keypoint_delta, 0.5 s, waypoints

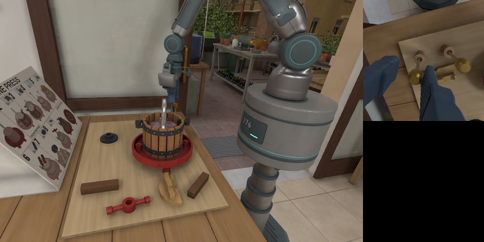R -22 338 898, 0 100 0, -25 0 -97, 36. Base. Camera 466, 3 44 90, 100 -7 0

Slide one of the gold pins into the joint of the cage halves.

R500500498493500476507501528 B500500500
